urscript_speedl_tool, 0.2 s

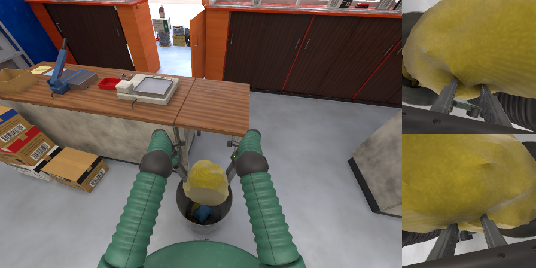R 135 763 386, -44 77 -46, 1 51 86, 41. L -81 766 395, 45 80 -41, 7 -48 -87, 42. Base. Head 0 47. Camera 1497, 0 74 68, 100 0 0

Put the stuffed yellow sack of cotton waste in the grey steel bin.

speedl(in_tool([-0.095, 0.117, 0.180, -0.07, 0.02, -0.05]), a=5) # right
rq_move(164) # right
speedl(in_tool([-0.087, -0.106, 0.179, 0.08, -0.02, 0.03]), a=5) # left
rq_move(164) # left
set_base([0.000, 0.000, 0.00])
set_head([0.00, 0.00])
